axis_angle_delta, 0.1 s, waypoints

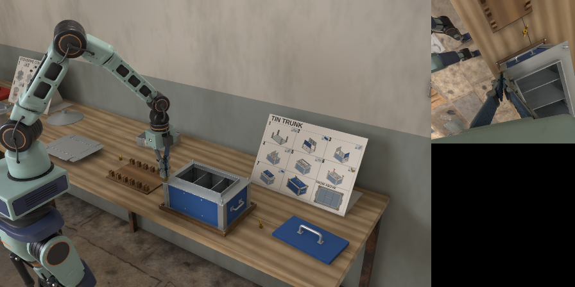R 377 -289 162, 0 0 -100, 98 -19 0, 3. Base. Camera -611 -1253 972, 72 53 -45, 58 -81 -3

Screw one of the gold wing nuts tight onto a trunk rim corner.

position: -0.1 -0.1 -0.1; rotation: 0.00 0.00 -1.00 39.0; gripper: 0.0
